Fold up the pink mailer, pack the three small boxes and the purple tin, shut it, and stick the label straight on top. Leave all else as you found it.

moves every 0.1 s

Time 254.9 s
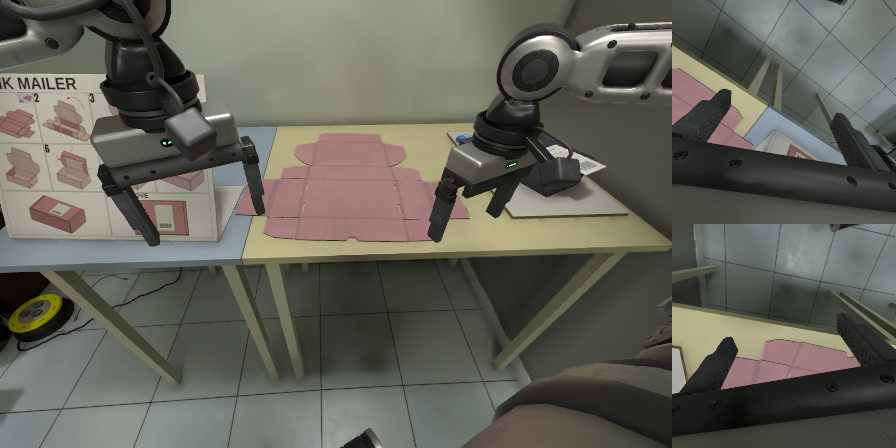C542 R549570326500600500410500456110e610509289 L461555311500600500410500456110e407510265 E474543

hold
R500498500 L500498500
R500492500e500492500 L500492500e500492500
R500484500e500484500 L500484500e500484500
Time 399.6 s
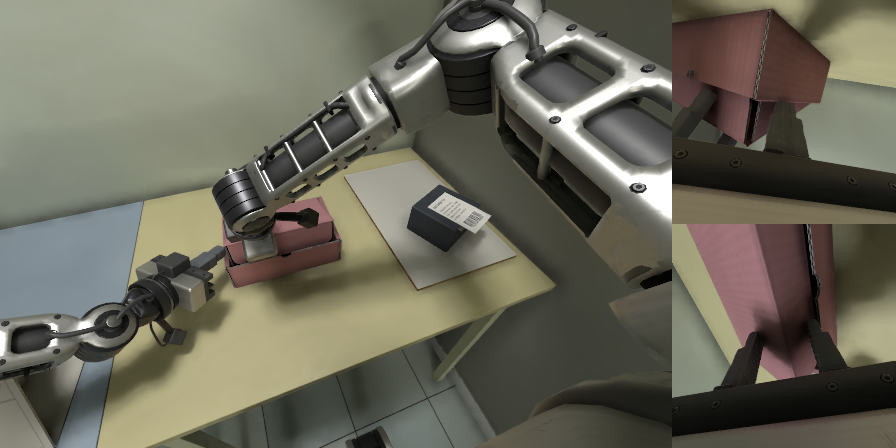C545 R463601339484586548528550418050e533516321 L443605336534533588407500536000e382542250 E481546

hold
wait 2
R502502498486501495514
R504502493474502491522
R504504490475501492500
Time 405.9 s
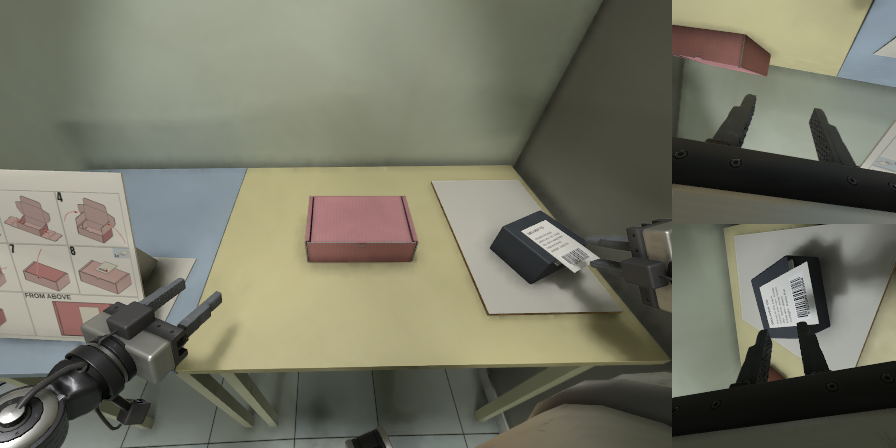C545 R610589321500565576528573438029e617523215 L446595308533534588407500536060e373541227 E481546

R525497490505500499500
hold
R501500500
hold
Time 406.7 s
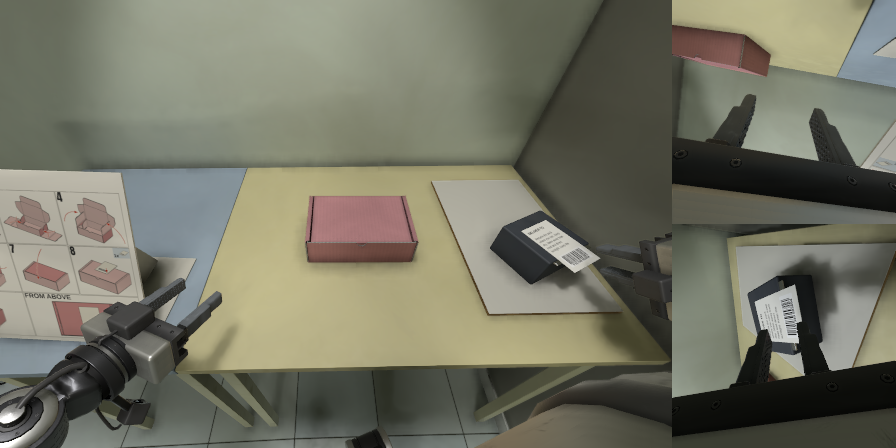C545 R614595321501563578529574440029e616524214 L446595307533534588407500536060e373541227 E481546

R500527515e504540509
R499521515e503532509
R499514513500500500487e503520511
R500501509e503504507
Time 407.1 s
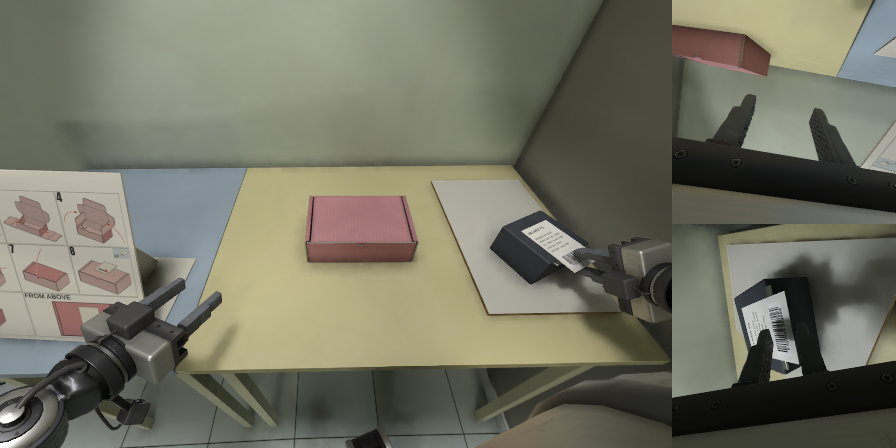C545 R614603327501563578529574439016e618537219 L446595307533534588407500536060e373541227 E481546

R499487505500501500473e503490505
R498483505e502489502
R500501501e501497502
R500500502e501499502
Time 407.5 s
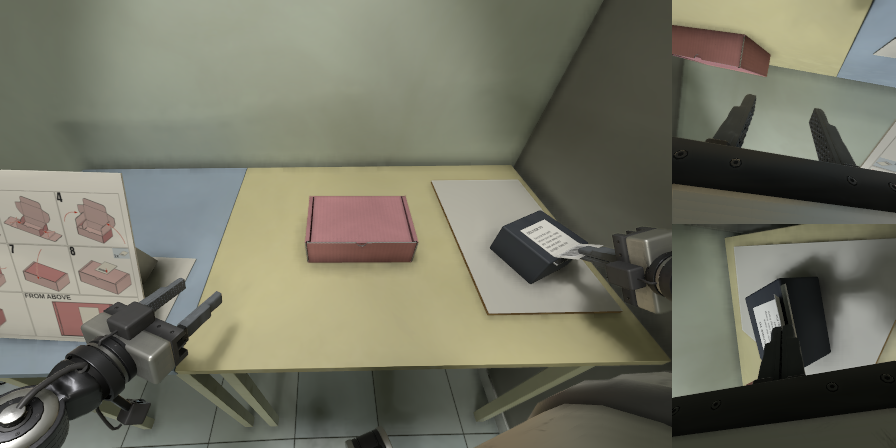C545 R614598328501563578528575440000e619535219 L446595307533534588407500536060e373541227 E481546

Re501497500
hold
hold
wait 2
R501500499
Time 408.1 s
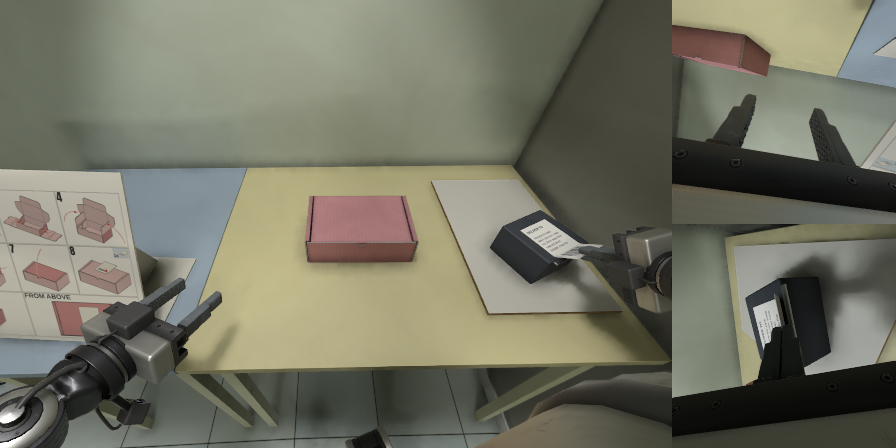C545 R614598328501563578528575440000e619534220 L446595307533534588407500536060e373541227 E481546

hold
hold
hold
hold
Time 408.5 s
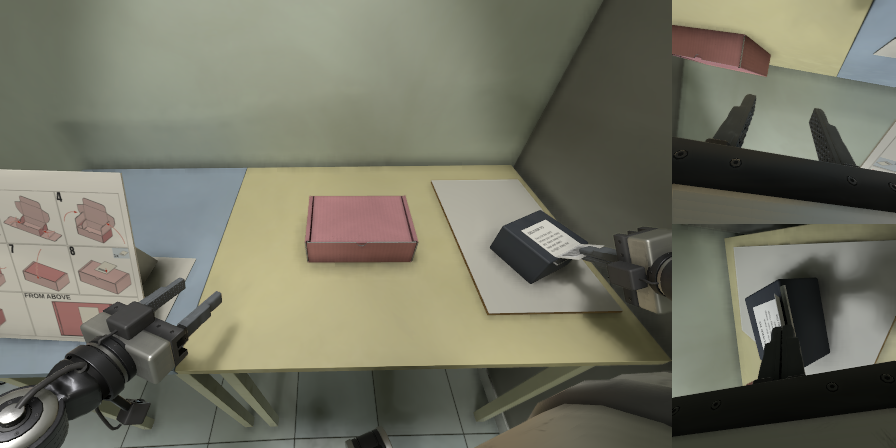C545 R614598328501563578528574440000e619534219 L446595307533534588407500536060e373541227 E481546

R499492501
R498483503e501489499
R496476506501500501500e501488501
R494472511502500501500e503490504
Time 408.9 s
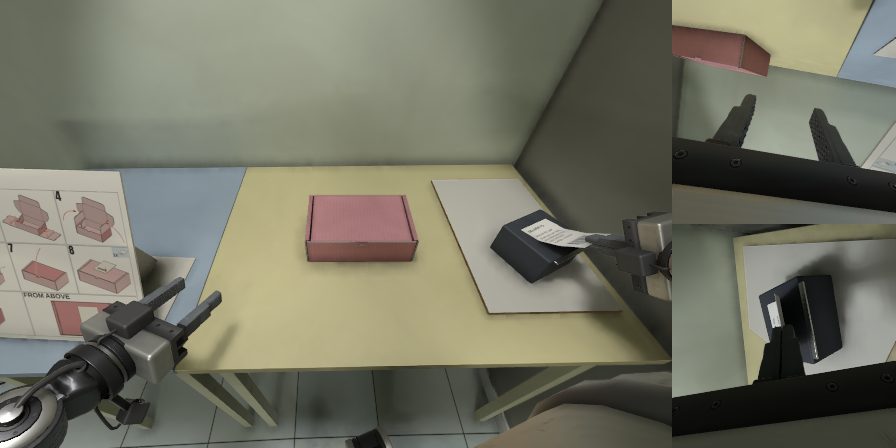C545 R613590330501562578528575440000e619530220 L446595307533534588407500536060e373541227 E481546

R493470516502499501500e504492507
R489473519502500501500e505498511
R482484517501502500500e504513512
R472495514500503500500
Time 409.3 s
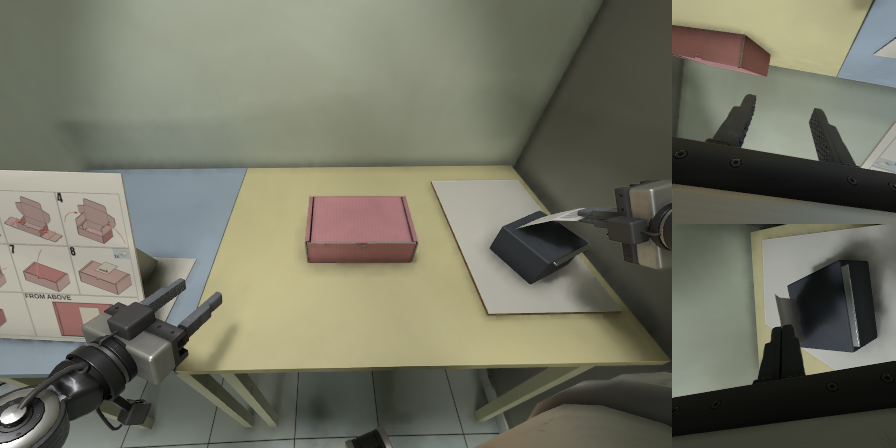C545 R606582337502561579527576441000e621530224 L446595307533534588407500536060e373541227 E481546

R457500519500505500500
R445501526500508500500
R441499531501509500500e508518573
R443499530500508500500
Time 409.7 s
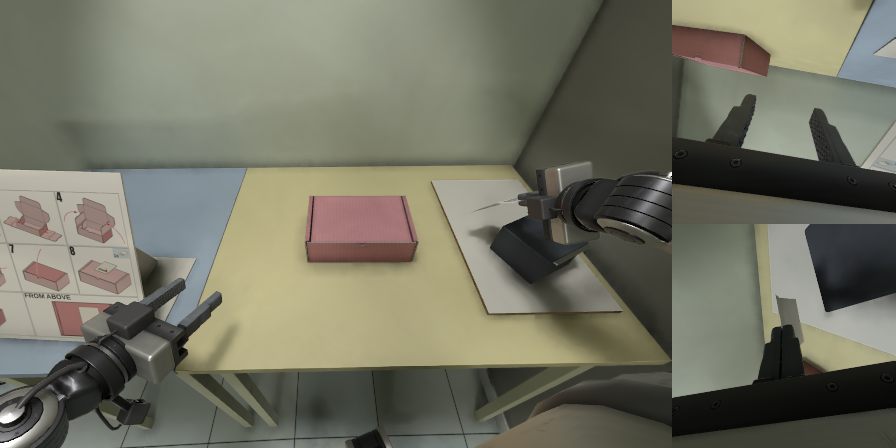C545 R584581348510560579520577439000e624541245 L446595307533535588407500536060e373541227 E481546

R446499523500507500500
R447499516500507500500
R444499509500507500500
R439500501500507500500e454470585
